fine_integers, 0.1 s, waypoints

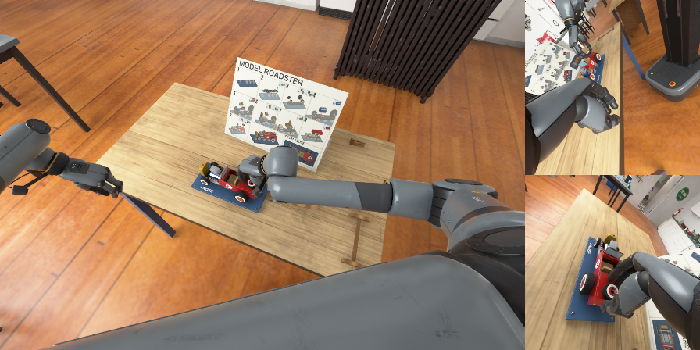R 491 -61 92, -1 -1 -100, 82 57 -2, 40, tips 17 18 124, 26 75 125, 6 75 124, -13 40 66. L 548 387 104, -1 1 -100, 17 98 0, 11, tips 17 -41 123, 25 -68 125, 6 -68 125, -14 -43 56. Base. Head -13 58. Camera 117 -15 735, 52 -12 -85, -22 -98 0
49139,-6094,9196,-14482,-27781,227,3988,1678,1843,12382,2608,7493,12483,560,7468,12435,-1309,4003,6637,54765,38749,10443,-2719,-31237,-82,1072,1690,-4089,12261,2544,-6804,12450,560,-6816,12494,-1354,-4258,5625,0,0,0,-2190,10070

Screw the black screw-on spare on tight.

49142,-6401,9229,-4486,-30895,94,4003,1664,1763,12383,2625,7469,12481,560,7539,12444,-1311,4006,6678,54769,38738,10408,-2719,-31234,-84,1054,1681,-4085,12258,2574,-6734,12501,560,-6821,12491,-1337,-4218,5629,-4,-1,2,-2163,10062
